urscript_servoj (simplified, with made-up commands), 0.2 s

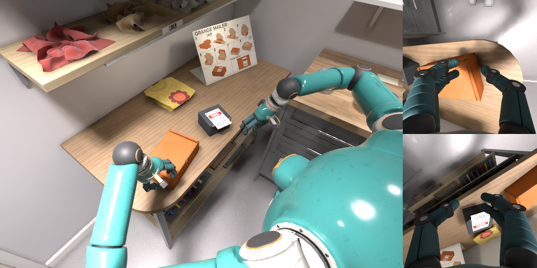R joints 70 67 -55 130 72 -77 -2, 415 -139 928, 26 24 -94, 13 95 28, 39, tips 0 -28 145, 12 28 147, -12 28 146. L joints 41 65 -17 112 87 -93 -40, 427 262 917, 4 -34 -94, -11 93 -34, 39, tips 0 29 145, 12 -27 146, -12 -28 146. Torso joints 466. Base. Camera 61 383 1582, 52 -40 -76, -59 -81 2
right: servoj([1.2210, 1.1645, -0.9532, 2.2660, 1.2646, -1.3411, -0.0427])
right: rq_move(175)
right: set_thumb([0.000, -0.028, 0.145])
right: set_index([0.012, 0.028, 0.147])
right: set_middle([-0.012, 0.028, 0.146])
left: servoj([0.7205, 1.1305, -0.3026, 1.9492, 1.5256, -1.6163, -0.7029])
left: rq_move(176)
left: set_thumb([0.000, 0.029, 0.145])
left: set_index([0.012, -0.027, 0.146])
left: set_middle([-0.012, -0.028, 0.146])
set_torso([0.466])
set_base([0.000, 0.000, 0.0000])

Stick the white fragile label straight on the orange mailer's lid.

right: servoj([1.2179, 1.1131, -0.9709, 2.2573, 1.1564, -1.3953, 0.1777])
right: set_thumb([0.000, -0.029, 0.145])
right: set_index([0.012, 0.028, 0.146])
right: set_middle([-0.012, 0.027, 0.146])
left: set_index([0.012, -0.028, 0.146])
